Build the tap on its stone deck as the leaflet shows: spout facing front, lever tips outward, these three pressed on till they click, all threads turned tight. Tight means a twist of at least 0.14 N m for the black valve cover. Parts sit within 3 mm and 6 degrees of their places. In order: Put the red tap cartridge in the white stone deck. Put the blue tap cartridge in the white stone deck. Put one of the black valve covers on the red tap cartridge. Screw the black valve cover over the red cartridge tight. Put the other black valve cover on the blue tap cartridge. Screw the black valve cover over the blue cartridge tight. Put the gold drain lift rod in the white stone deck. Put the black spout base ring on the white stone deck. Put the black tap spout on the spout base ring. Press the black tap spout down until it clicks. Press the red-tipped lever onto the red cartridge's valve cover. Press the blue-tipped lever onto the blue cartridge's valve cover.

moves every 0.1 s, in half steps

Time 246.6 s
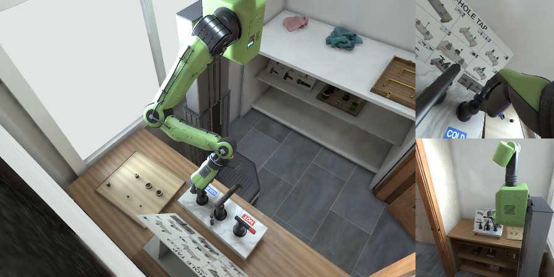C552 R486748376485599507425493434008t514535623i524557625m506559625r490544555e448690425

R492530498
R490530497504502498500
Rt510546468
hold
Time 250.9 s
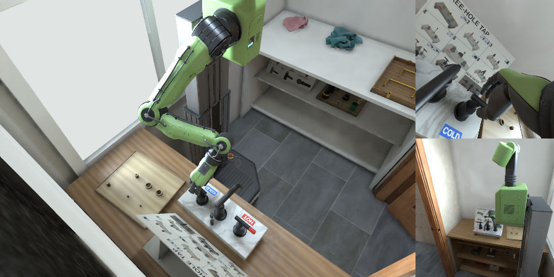C552 R486744377484599505433493426031t515524624i524570626m506570625r490541565e443686424

R504454500495486504500t500489500i500511500m500512500
R512440500494482503500t500486500i500514499m500514500
R528440495492480498500
R549446491493480492500
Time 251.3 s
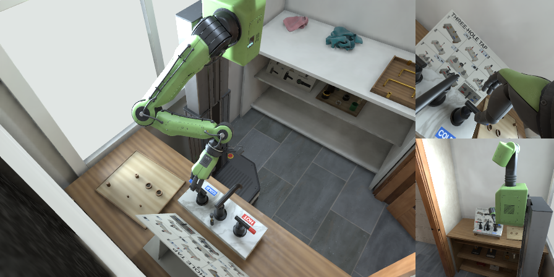C552 R488734377482598499442489420054t515513624i524582625m506582626r490541566e440680419

R572462483495488484500
R591480478498496476500
R595488478501500473500
R584488481502500476500
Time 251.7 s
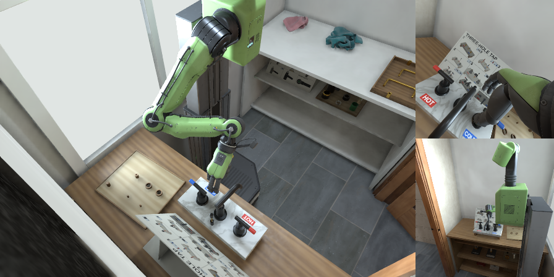C552 R507727372499600496446496416060t515510624i524584625m506584625r490541566e451690418

R561490486501500482500
R537496491500500488500
R516498495
hold
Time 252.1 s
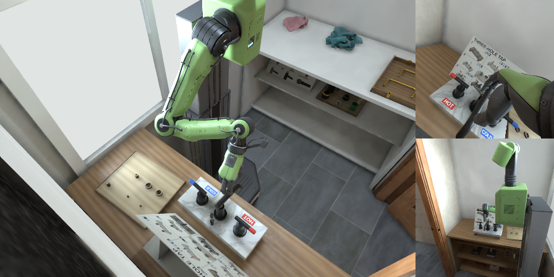C552 R517725370508600496446501416060t515510624i524584625m506584625r490541566e459695418

hold
hold
hold
hold
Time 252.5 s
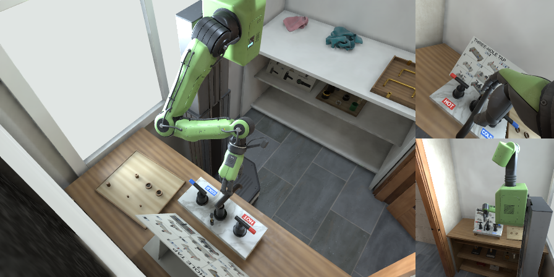C552 R517725370508600496446501416060t515510624i524584625m506584625r490541566e459695418

hold
hold
hold
hold
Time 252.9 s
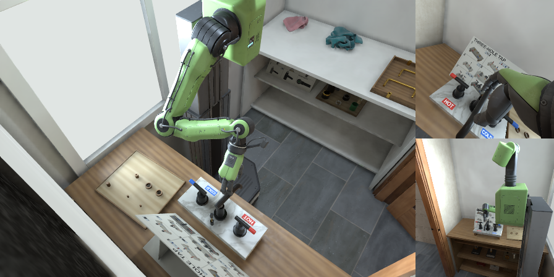C552 R517725370508600496446501416060t515510624i524584625m506584625r490541566e459695418

done
